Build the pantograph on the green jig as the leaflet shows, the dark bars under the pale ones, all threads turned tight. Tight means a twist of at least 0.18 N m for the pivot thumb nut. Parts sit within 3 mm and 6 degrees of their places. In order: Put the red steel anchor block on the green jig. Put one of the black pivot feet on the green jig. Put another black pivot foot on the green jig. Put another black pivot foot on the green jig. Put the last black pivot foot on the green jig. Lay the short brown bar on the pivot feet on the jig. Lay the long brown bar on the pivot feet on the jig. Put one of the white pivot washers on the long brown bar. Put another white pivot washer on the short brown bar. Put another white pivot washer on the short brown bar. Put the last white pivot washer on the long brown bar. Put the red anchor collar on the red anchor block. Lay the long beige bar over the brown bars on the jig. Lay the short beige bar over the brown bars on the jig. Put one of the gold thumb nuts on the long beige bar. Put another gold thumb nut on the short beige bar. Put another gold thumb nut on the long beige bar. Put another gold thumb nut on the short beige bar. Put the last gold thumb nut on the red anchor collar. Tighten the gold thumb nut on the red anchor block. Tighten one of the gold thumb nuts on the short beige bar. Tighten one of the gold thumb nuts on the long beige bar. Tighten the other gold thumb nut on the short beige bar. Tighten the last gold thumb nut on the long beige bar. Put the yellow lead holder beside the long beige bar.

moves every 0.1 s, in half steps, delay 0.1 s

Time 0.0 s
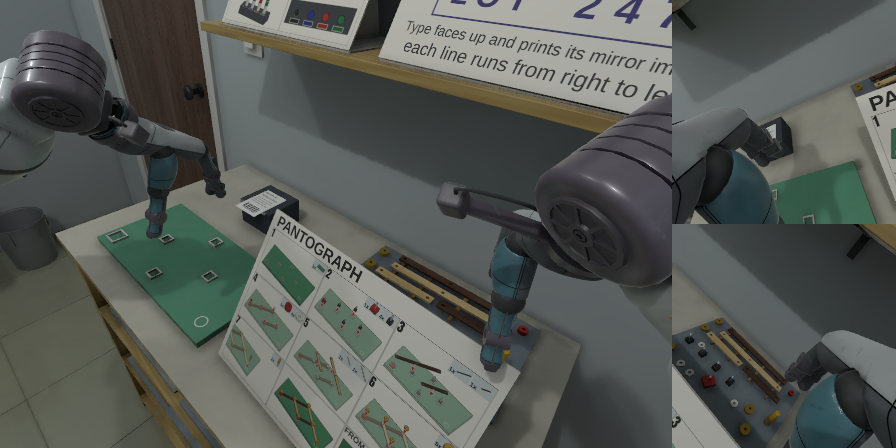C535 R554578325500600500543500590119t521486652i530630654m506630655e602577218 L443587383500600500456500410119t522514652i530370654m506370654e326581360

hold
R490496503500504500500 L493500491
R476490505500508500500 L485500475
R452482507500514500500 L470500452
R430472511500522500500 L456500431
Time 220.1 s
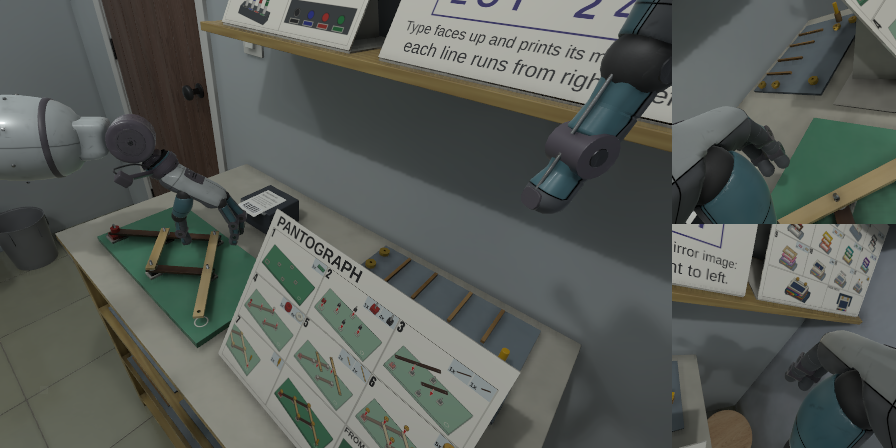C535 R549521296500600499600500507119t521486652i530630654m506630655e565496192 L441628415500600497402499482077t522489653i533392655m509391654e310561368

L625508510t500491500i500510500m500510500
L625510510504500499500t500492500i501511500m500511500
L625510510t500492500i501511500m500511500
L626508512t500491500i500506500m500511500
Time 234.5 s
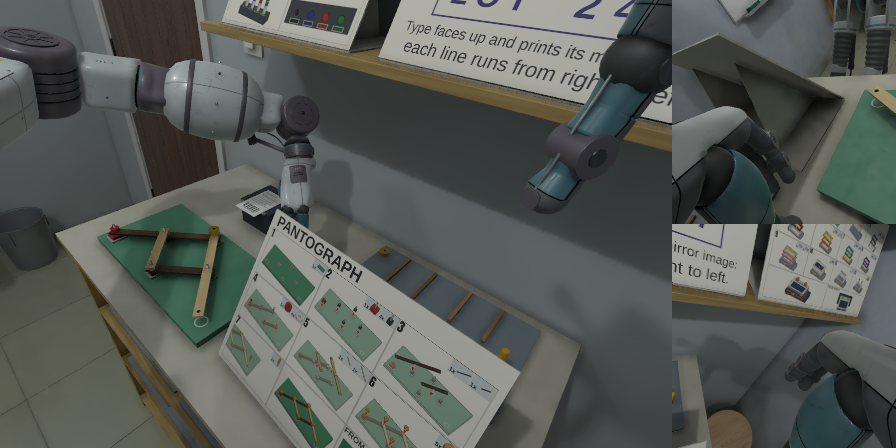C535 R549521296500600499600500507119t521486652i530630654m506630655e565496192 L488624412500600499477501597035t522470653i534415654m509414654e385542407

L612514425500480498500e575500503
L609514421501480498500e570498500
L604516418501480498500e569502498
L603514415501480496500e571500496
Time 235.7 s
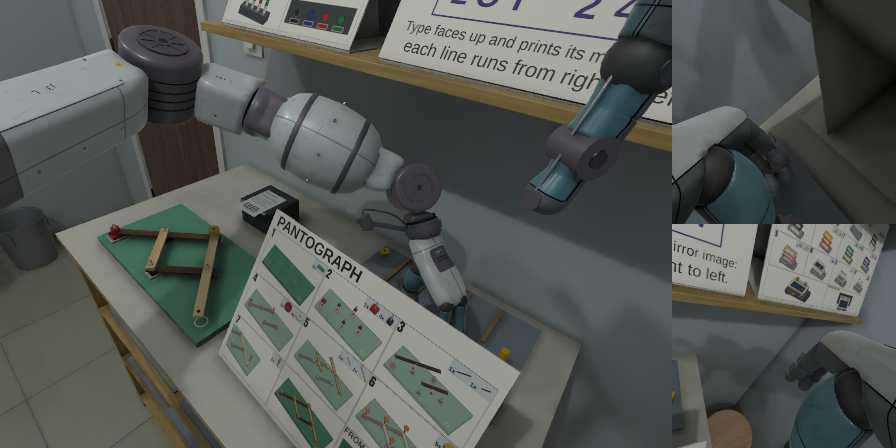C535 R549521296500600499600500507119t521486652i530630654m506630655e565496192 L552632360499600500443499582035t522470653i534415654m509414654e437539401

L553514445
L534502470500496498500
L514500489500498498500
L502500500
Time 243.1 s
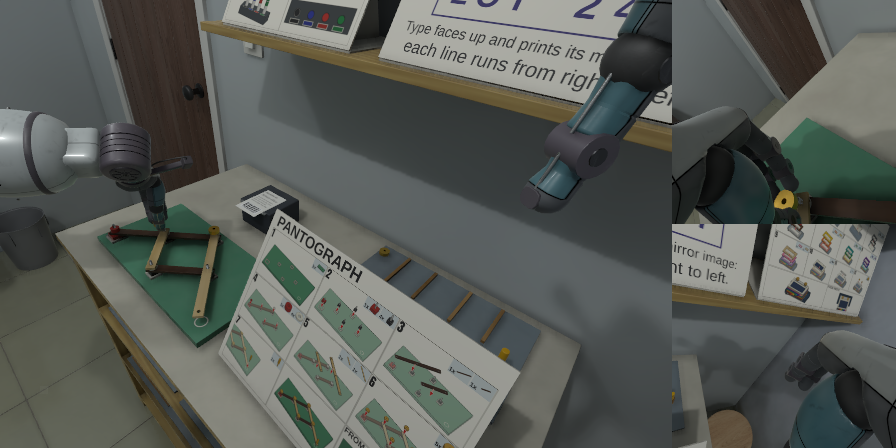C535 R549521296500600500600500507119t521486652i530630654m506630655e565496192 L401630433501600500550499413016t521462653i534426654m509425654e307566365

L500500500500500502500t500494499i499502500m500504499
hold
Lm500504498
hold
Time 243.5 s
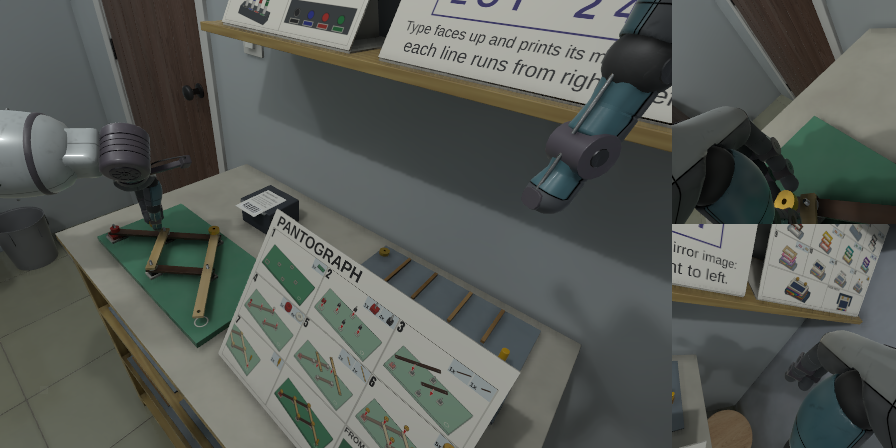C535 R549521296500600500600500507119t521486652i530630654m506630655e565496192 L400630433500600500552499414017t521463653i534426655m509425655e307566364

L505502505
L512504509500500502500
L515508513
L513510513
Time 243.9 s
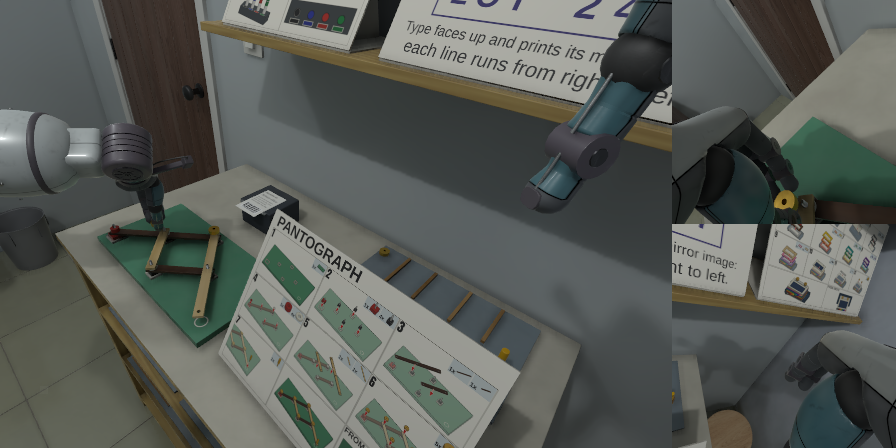C535 R549521296500600500600500507119t521486652i530630654m506630655e565496192 L401630434500600500552500414017t521463653i534426655m509425654e309565366

L508510508
L505508503
L500508500
L500508500
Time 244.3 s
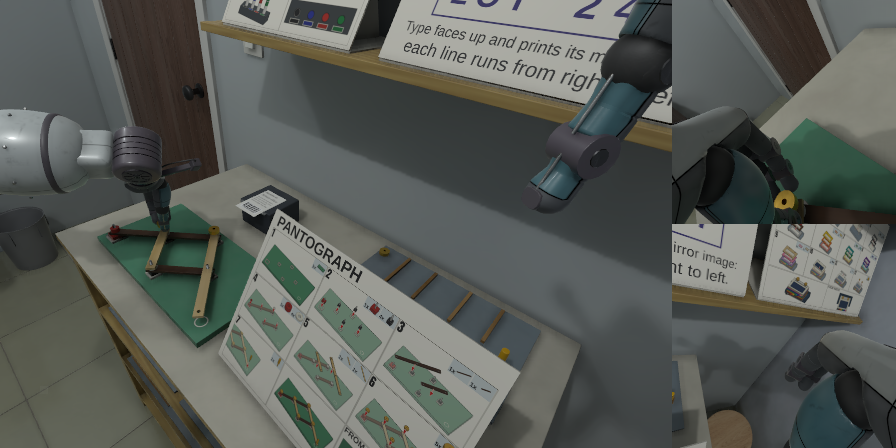C535 R549521296500600499600500507119t521486652i530630654m506630655e565496192 L403633435499600500552500414017t521463653i534426655m509425654e311564369

L500506500
L500502500
hold
hold
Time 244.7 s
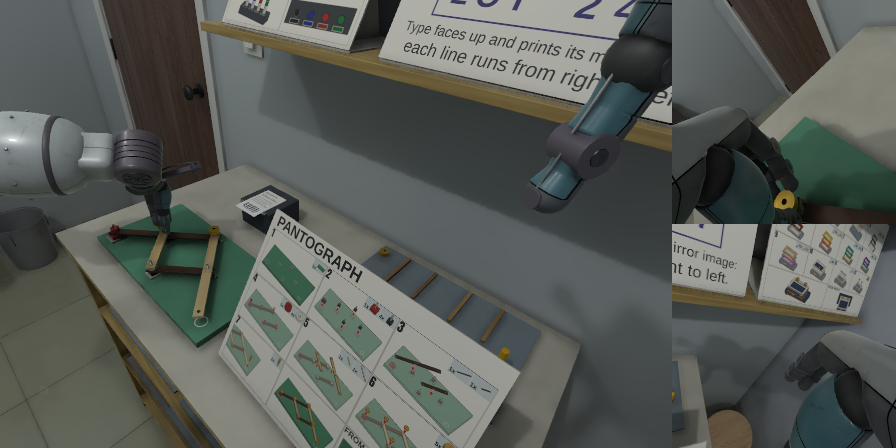C535 R549521296500600500600500507119t521486652i530630654m506630655e565496192 L403634435499600500552500414017t521463653i534426655m509425654e311564369

L500502500
L500506500m500504499
L500508500
L500506500500506500500
L500504500500542500500t500494499e466516459
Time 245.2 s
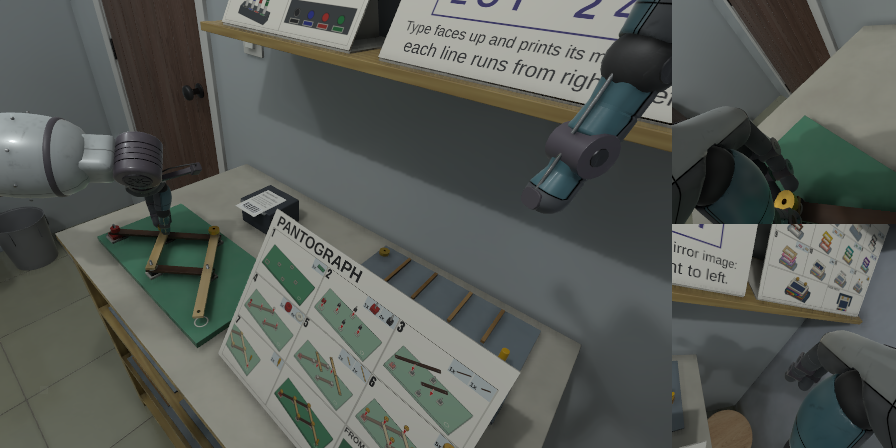C535 R549521296500600500600500507119t521486652i530630654m506630655e565496192 L403635435499600500552500414017t521463653i534426655m509425654e311564369

L500502498500582500500
L497502497501600498500e431512407
L497502497502600498500t499493498i500503499e439504413
L498502500501592498500
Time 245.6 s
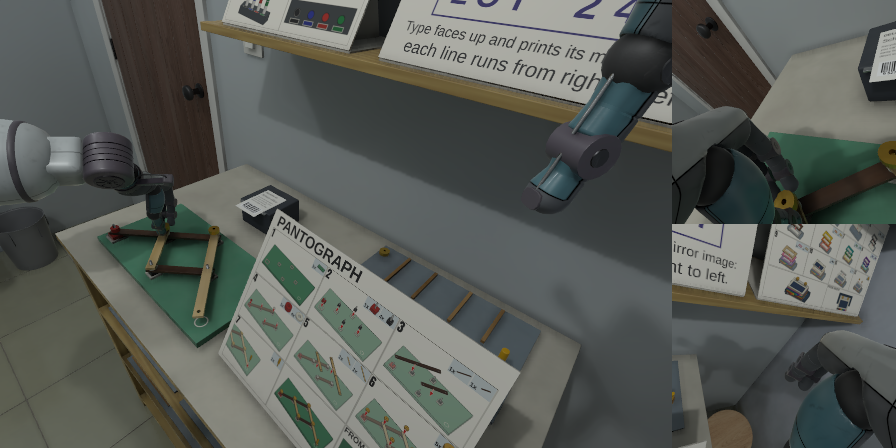C535 R549521296500600500600500507119t521486652i530630654m506630655e565496192 L403635435499600500499500400017t522463653i534426655m509425654e302565358

L498502500500584498500i500502499e469484454
L498502500499578496500
L498502500499572496500t499492498i499503499e487472487
L498502500499566496500t500491498m500505498
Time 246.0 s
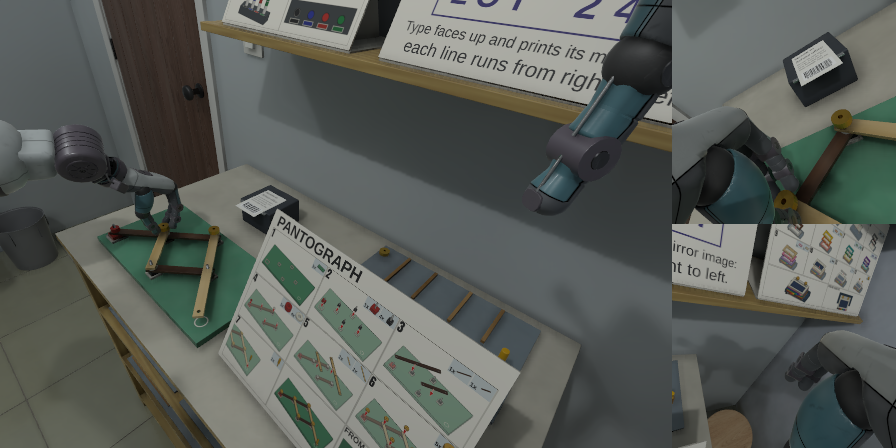C535 R549521296500600500600500507119t521486652i530630654m506630655e565496192 L403635435499600501444500417017t521463653i534426654m509425654e295562349

L498502500499564496500t500490498i499504499e505458513
L499502502500564498500
L499502502500562498500
L500502502500562498500t499491498
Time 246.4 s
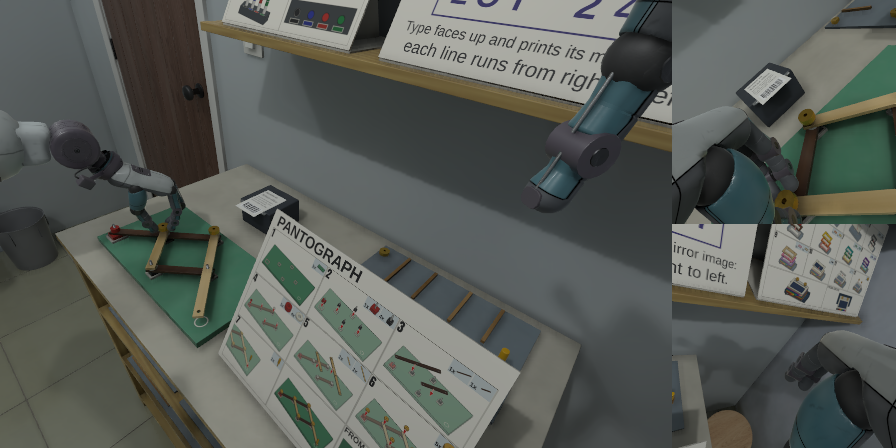C535 R549521296500600500600500507119t521486652i530630654m506630655e565495192 L403635435500600502413501450016t522463653i534426654m509425654e296554350

L500502502498564499500t499492498
L500502502498572500500i500503499e530528540
L500502502498582500500t499493498
L500502502498592500500m500504498
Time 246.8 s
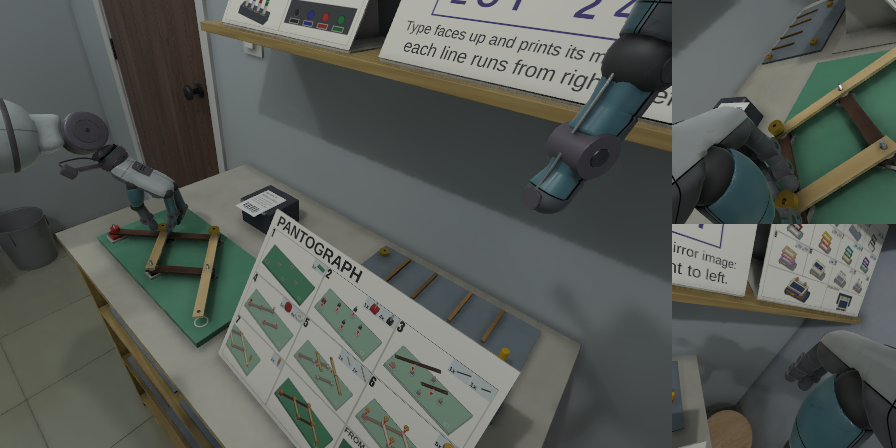C535 R549521296500600500600500507119t521486652i530630654m506630655e565496192 L403635435501600502400501496016t522463653i534426654m509425654e300558356

L500502502498600500500e566500581
L500502502498606500500
L500500502498608500500t499491498m499505498
L500502502499608502500t499490498i499504499
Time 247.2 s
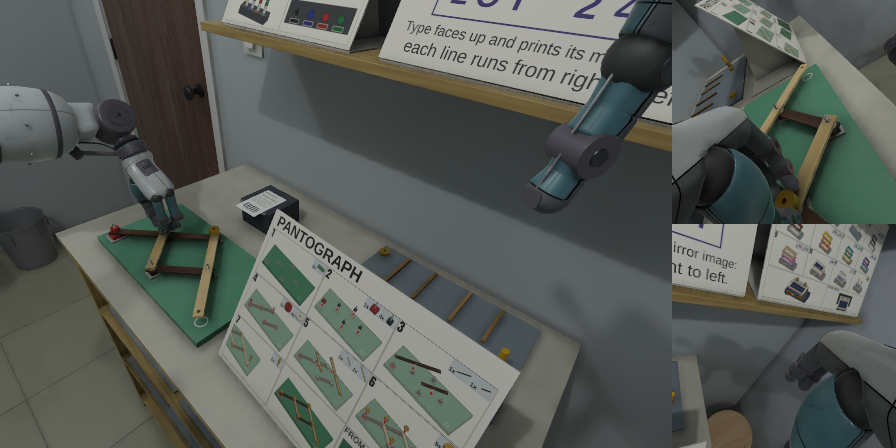C535 R549521296500600500600500507119t521486652i530630654m506630655e565496192 L403635435503600501421502562016t522463653i534426654m509425654e311559370

L502502501499608504500
L502500501499582504500
L502500501497542503500t498492498
L500502500499512502500
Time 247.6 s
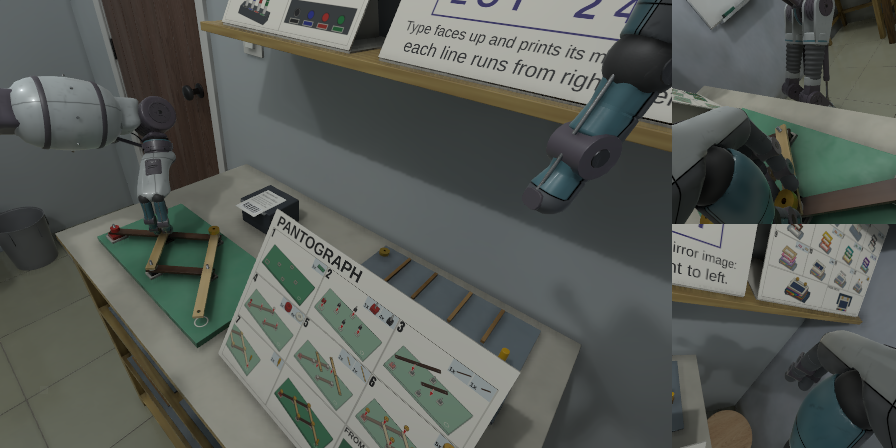C535 R549521296500600499600500507119t521486652i530630654m506630655e565496192 L403635435503600500474501596016t522462653i534426654m508425654e326554384

Lt498493498i499503499
hold
Lt499494498m500504498
Lt499497499i500501499m500502499
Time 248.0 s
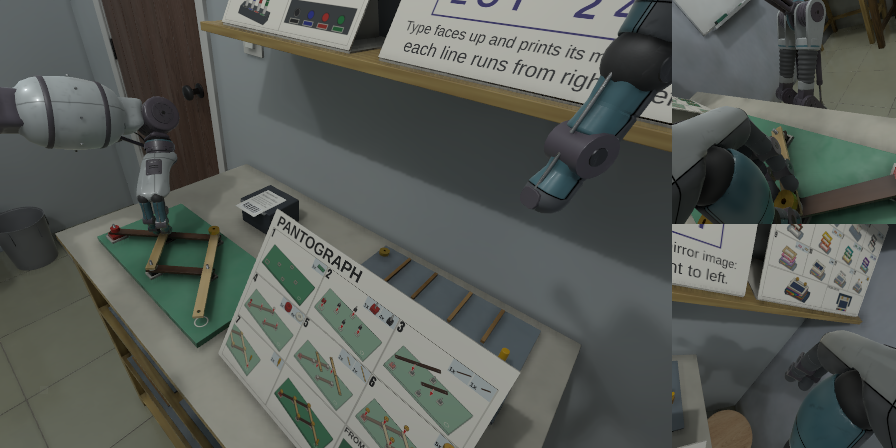C535 R549521296500600500600500507119t521486652i530630654m506630655e565496192 L403635435502600500476501597016t521463653i534426654m508425654e327553385

Lt500499500i500501500m500501500
Lt500500501i500499500m500499500
Lt500501500
Li500499500m500499500
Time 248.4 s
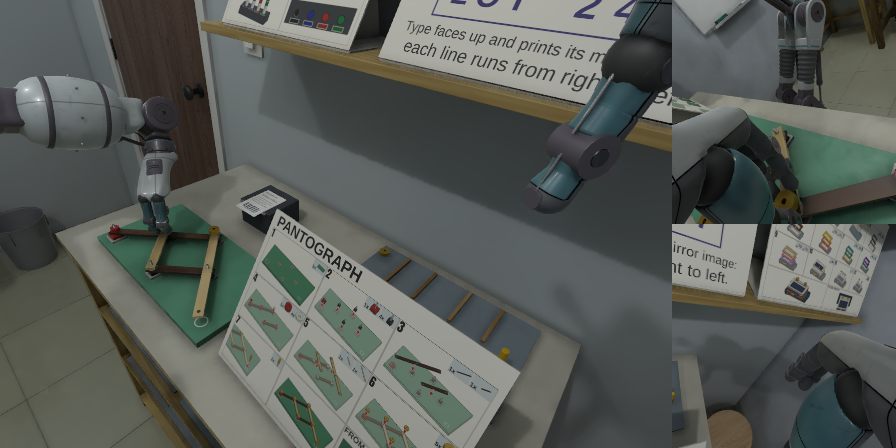C535 R549521296500600500600500507119t521486652i530630654m506630655e565496192 L403635435502600499476501597019t521464654i534425654m508424654e328553385

Lt500501499i500499500m500499500
Lt500504500i500495500m500495500
Lt500507500i500489500m500491500
Lt500505500
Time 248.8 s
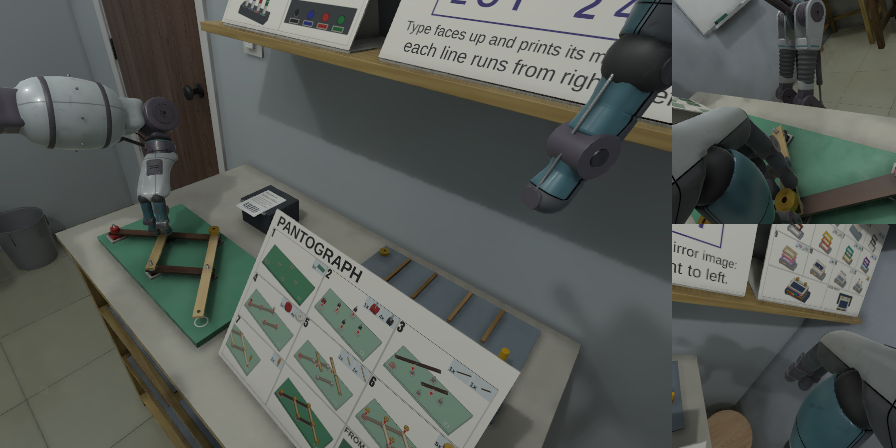C535 R549521296500600500600500507119t521486652i530630654m506630655e565496192 L403635435502600499476501597025t521467653i534421654m508421654e328553385

Lt500502500i500495500
Lm501498500
hold
L500494500
L500478500
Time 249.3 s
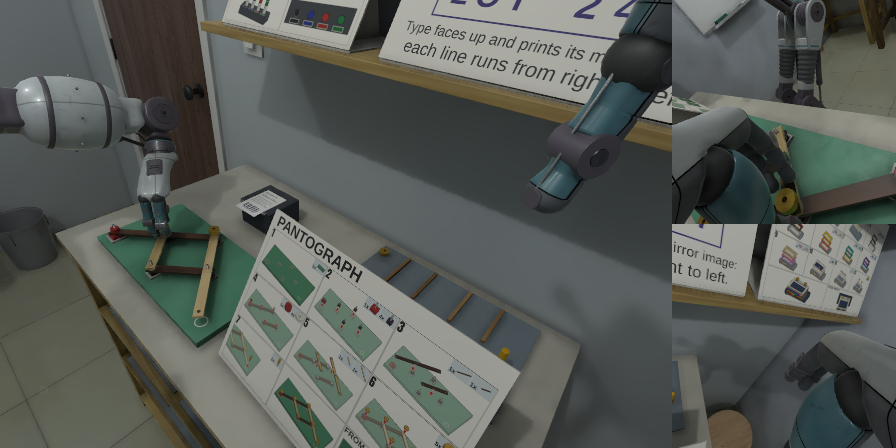C535 R549521296500600500600500507119t521486652i530630654m506630655e565496192 L403635435502600499476501597036t521470653i534414654m509414654e328553385

L506464499e497504497
L519460496e502506501
L544466488
L579478480
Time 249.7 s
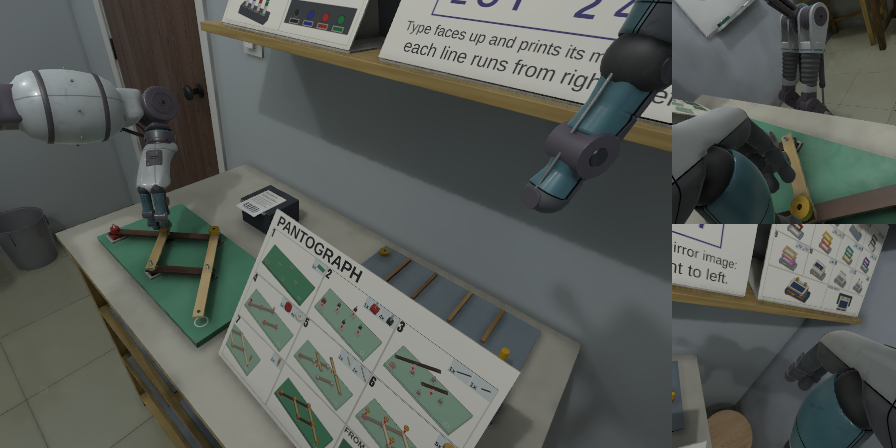C535 R549521296500600500600500507119t521486652i530630654m506630655e565496192 L405628435502600500476501597036t521470653i534414654m509414654e327554385

L609486473
L624494467
L627498464500500500500
L627502464
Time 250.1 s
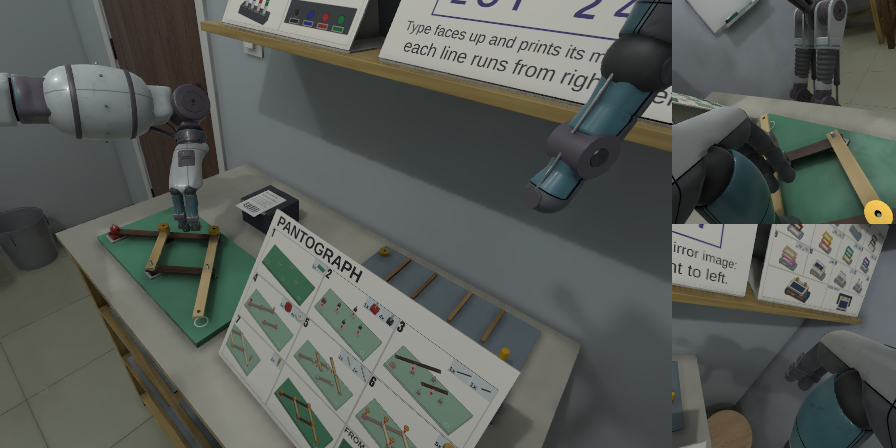C535 R549521296500600499600500507119t521486652i530630654m506630655e565496192 L427626429501600500476501597036t521470653i534414654m509414654e336551391

L627502464e582480543
L627506463e587478539
L629504462e588478535
L628506460e596484533
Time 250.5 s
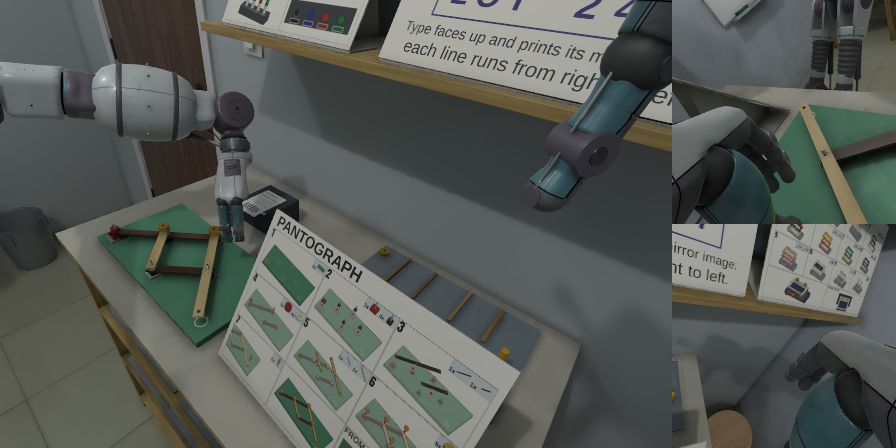C535 R549521296500600499600500507119t521486652i530630654m506630655e565496192 L453626421501600500476501597036t521470653i534414654m509414654e353547399

L628504458e597486529
L625504457e602488526
L625506457e601490520
L625504455e602492515
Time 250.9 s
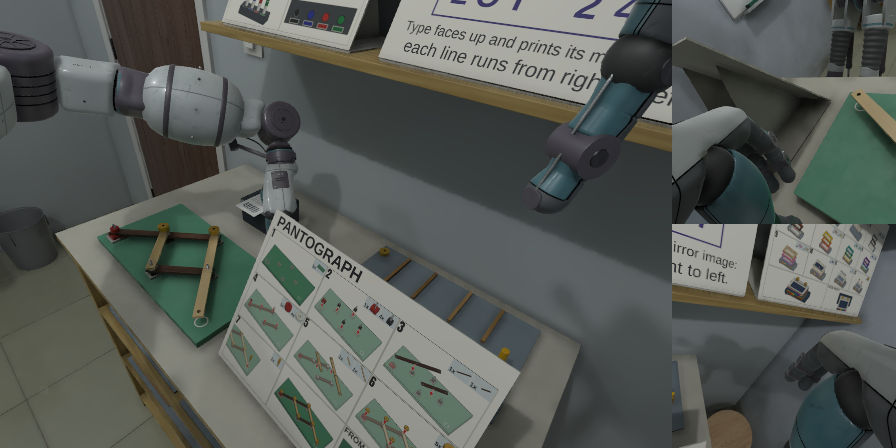C535 R549521296500600499600500507119t521486652i530630654m506630655e565496192 L479627412500600499476501597036t521470653i534414654m509414654e374544406

L624506449e603496511
L621508447e606496506
L620506443e607498502
L620504442e606496496
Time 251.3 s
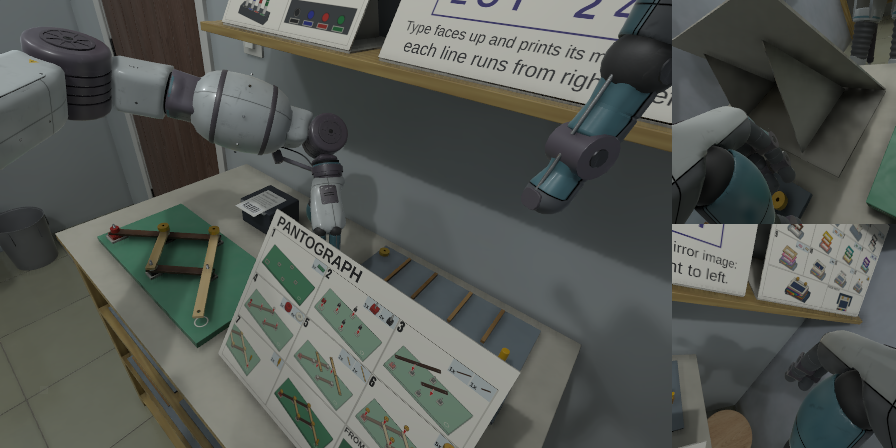C535 R549521296500600499600500507119t521486652i530630654m506630655e565496192 L505628402501600499476501597036t521470653i534414654m509414654e396542408

L617508438502500500500e607506492
L619504436e606502486
L616510432e609506481
L615508430e605504476
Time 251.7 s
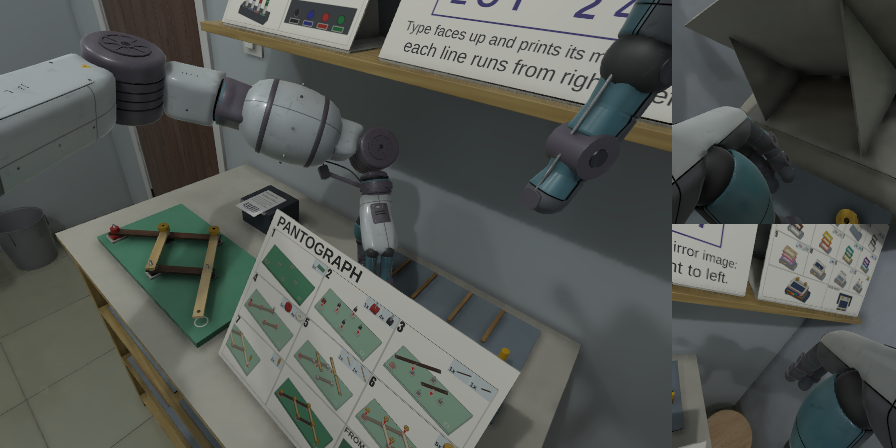C535 R549521296500600499600500507119t521486652i530630654m506630655e565496192 L528630389500600500476500597036t521470653i534414654m509414654e418543406

L613512429e608512471
L612510427e605510466
L609510428e600510461
L603508431e595510458
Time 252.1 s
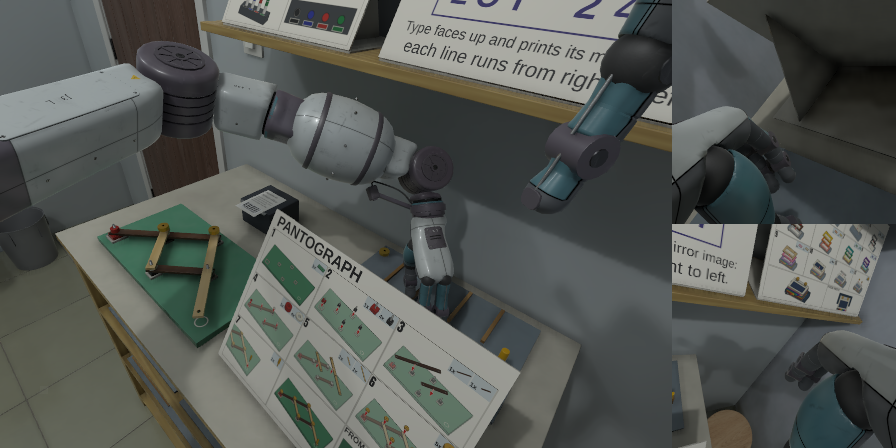C535 R549521296500600499600500507119t521486652i530630654m506630655e565496192 L551632374500600500476500597036t521470653i534414654m509414654e441544400

L588508439e585514460
L565510452e562512467
L543504472e540508478
L520500487e514500491
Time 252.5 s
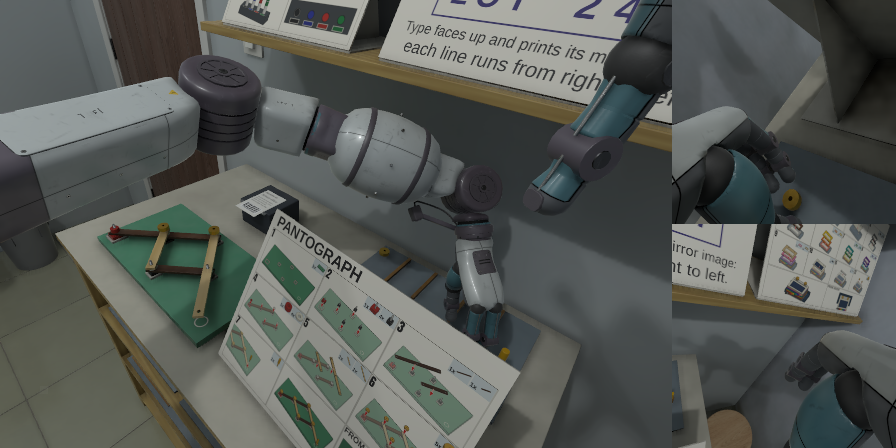C535 R549521296500600499600500507119t521486652i530630654m506630655e565496192 L568633362500600500476500597036t521470653i534414654m509414654e459547392

L503502497
hold
hold
L502512491
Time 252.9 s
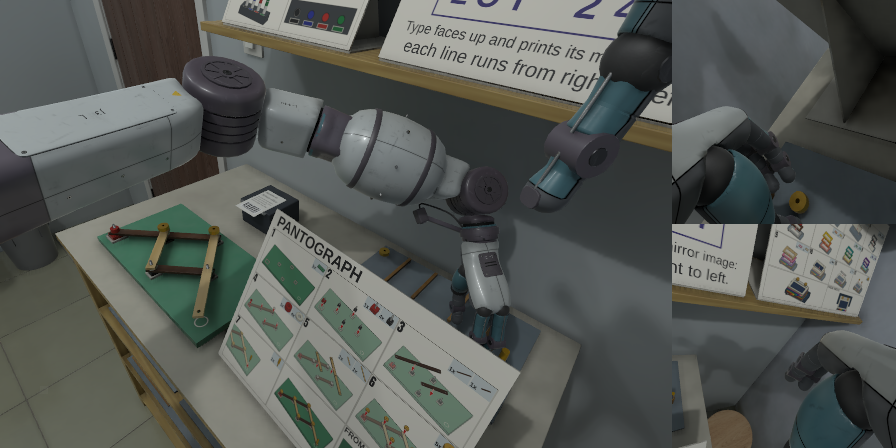C535 R549521296500600499600500507119t521486652i530630654m506630655e565496192 L569633362501600500476500597036t521470653i534414654m509414654e461547391

L506524482
L506536480
L503536485
L500536492
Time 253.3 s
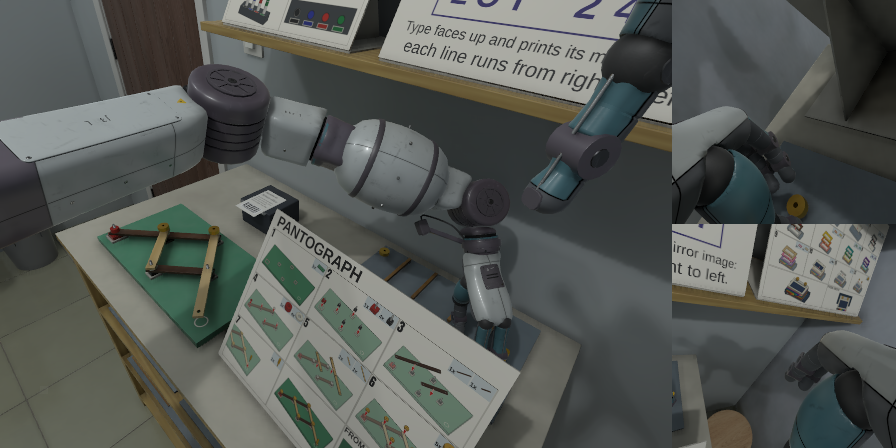C535 R549521296500600500600500507119t521486652i530630654m506630655e565496192 L570638358501600500476500597036t521470653i534414654m509414654e462549390

L501530496e507516496
L500524500e507508496
L500516500
hold
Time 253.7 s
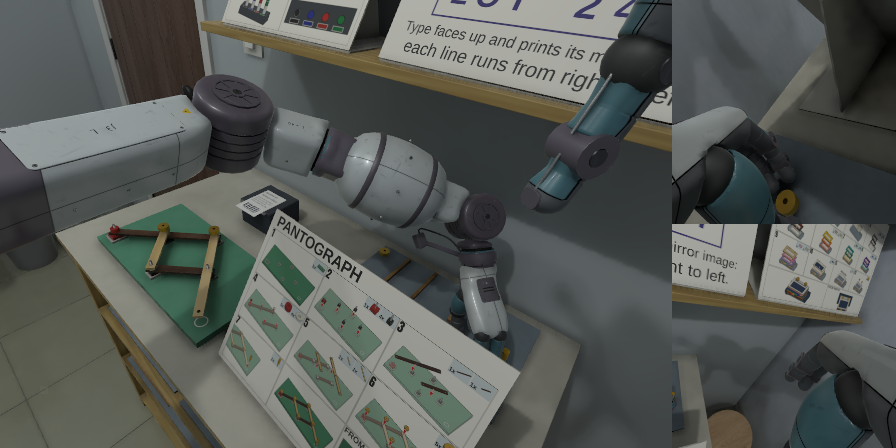C535 R549521296500600499600500507119t521486652i530630654m506630655e565496192 L570644358501600500476500597036t521470653i534414654m509414654e463553389

hold
L500500500
hold
Lt500498500i500501500m500501500
Lt500494500i500504500m500504500
Li500504500m500504500
